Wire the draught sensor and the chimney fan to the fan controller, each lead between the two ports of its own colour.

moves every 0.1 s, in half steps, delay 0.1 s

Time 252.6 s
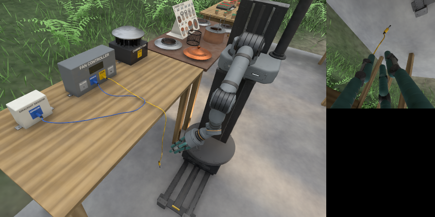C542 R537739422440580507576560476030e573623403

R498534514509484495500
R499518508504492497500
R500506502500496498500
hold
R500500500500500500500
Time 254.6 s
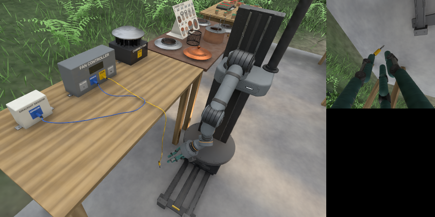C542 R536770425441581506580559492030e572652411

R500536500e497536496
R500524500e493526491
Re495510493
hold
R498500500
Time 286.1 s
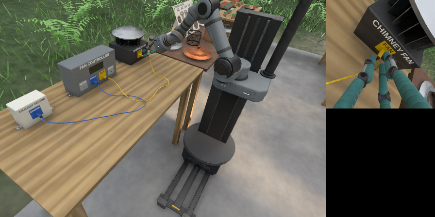C542 R482648552435564541446423533022e557556495

R500498500
hold
hold
Re467462543
Re464456551
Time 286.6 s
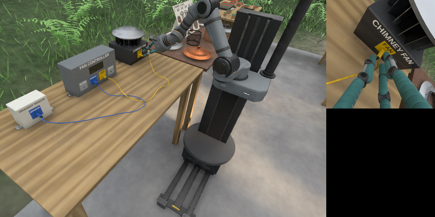C542 R481648553435564541446423533023e557556496

R507498507500502498540
R528472486497500496540e533468490
R546434466495498495540e565450459
R550422467495498495540
R545420472495500495540
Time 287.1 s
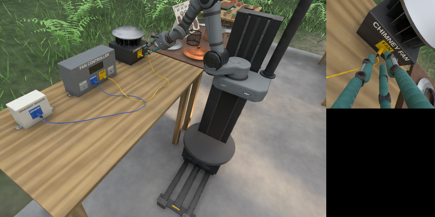C542 R487641549436566540444425535033e560545497

R533430477497500496536
R525438489
R515454494498500498500
R510472497
R504486497
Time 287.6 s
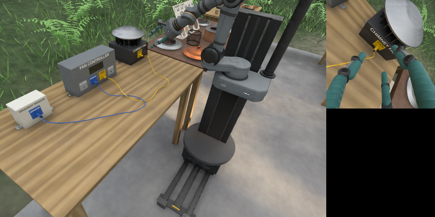C542 R495622544438568539442427536077e584540490

hold
R498500498
hold
hold
hold
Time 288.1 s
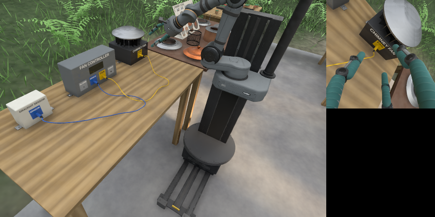C542 R496620544438568539442427536077e587541491

hold
hold
hold
hold
hold
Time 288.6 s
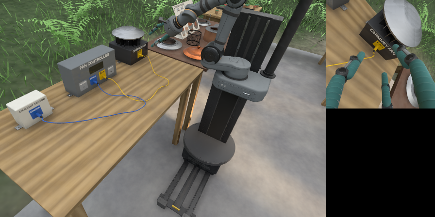C542 R496620544438568539442427536077e587541491

hold
hold
hold
hold
hold
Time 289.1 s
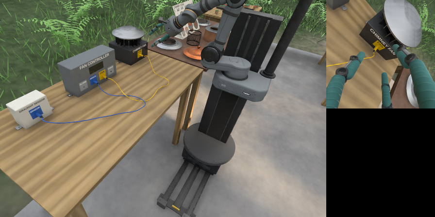C542 R496620544438568539442427536077e587541491

done
